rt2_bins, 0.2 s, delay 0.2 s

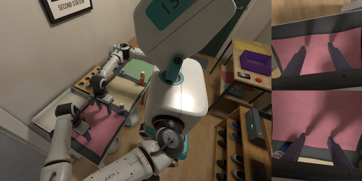R 399 24 35, 0 0 -100, 97 -24 0, 63. L 443 210 35, 0 0 -100, 97 -23 0, 63. Base. Camera 132 396 728, 13 -65 -75, -97 -25 5

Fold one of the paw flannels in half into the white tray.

0 128 128 128 128 128 128 130 128 128 128 128 128 126 129 128 128 128
